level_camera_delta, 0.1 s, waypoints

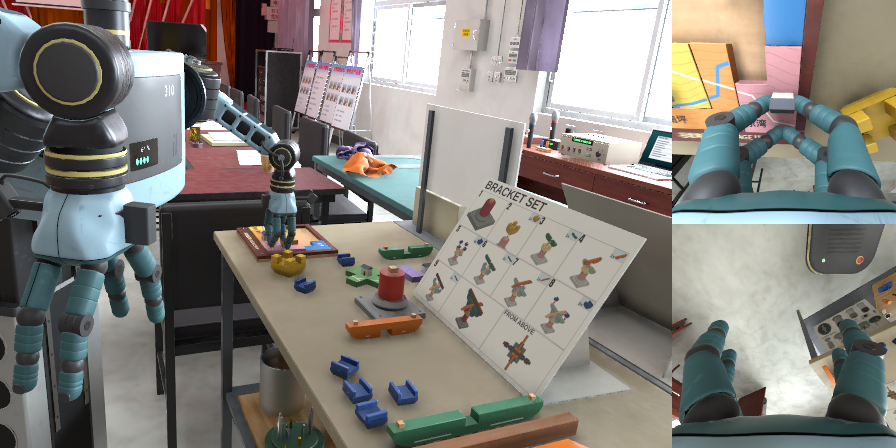R -187 246 439, 0 100 0, 19 0 98, 112, tips 19 -66 131, 19 66 131, -19 66 131, -19 -66 131. L -115 464 1354, -4 100 1, 38 2 -92, 16, tips 19 14 131, 19 -18 131, -19 -6 127, -19 5 127. Base. Camera 503, 2 29 96, 100 -6 0

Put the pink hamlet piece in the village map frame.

R500500500 L500502499500501500499t500502500i500498500m500498500r500502500 B500500500
